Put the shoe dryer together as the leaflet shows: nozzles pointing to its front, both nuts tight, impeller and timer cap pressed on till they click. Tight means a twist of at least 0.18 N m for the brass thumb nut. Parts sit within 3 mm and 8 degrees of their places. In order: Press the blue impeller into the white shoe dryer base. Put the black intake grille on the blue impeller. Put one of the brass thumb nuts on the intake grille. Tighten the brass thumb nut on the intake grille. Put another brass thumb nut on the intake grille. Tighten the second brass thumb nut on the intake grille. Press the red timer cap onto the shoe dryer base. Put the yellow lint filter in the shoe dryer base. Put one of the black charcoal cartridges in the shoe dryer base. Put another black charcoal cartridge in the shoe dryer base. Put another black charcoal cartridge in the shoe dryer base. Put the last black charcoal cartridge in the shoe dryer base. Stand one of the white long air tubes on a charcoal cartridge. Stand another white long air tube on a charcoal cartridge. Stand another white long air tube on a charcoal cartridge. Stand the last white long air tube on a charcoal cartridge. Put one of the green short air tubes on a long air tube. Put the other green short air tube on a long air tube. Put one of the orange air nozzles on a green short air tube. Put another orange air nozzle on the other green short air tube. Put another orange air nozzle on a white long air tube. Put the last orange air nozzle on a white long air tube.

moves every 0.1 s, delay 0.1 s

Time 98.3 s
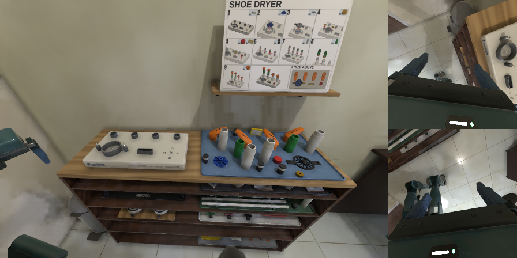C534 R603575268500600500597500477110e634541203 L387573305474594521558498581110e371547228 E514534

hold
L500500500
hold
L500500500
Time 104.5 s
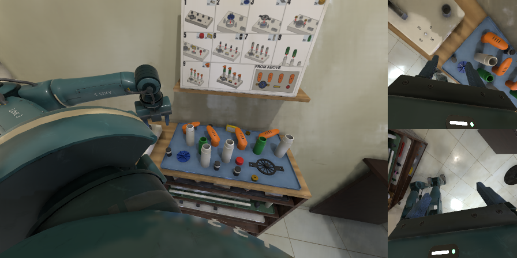C541 R608572202500600500566500425110e595538131 L468592354491596527594499534055e403538318 E549541

L534543492496500498500
L532542492497500498500
L530541493497500498500
L527538495
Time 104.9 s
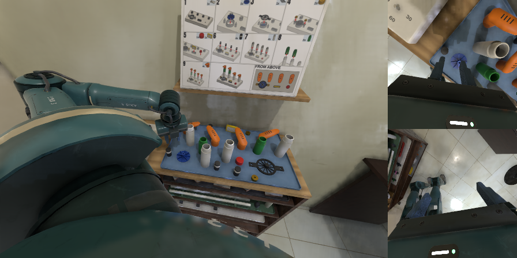C541 R608572202500600500566500425110e595538131 L481608351493597522594499534036e412539329 E549541

L520532498498500499500
L512523501
L504512501
hold
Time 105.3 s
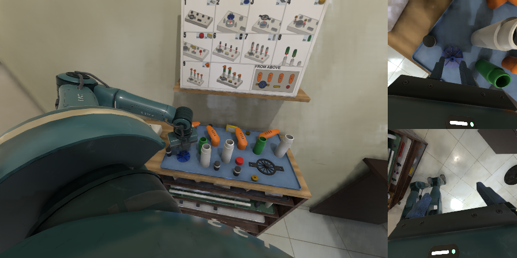C541 R608572202500600500566500425110e595538131 L490622350494598519594499534036e422543338 E549541

hold
hold
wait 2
L500499501
hold
